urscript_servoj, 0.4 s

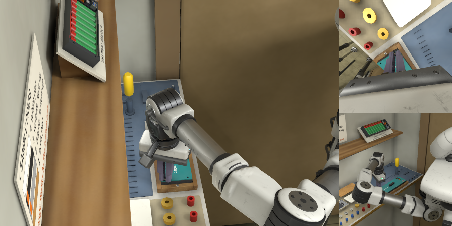R joints -39 110 82 114 69 89 -132, 643 -156 43, 0 0 -100, 83 -55 0, 5. Torso joints 477. Camera 899 635 1021, -23 -69 -68, -95 32 0
servoj([-0.6820, 1.9117, 1.4343, 1.9889, 1.2058, 1.5528, -2.3094])
rq_move(243)
set_torso([0.477])

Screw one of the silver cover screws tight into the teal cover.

servoj([-0.6581, 1.7928, 1.3655, 1.9850, 1.2841, 1.6673, -1.3580])
rq_move(255)
set_torso([0.478])
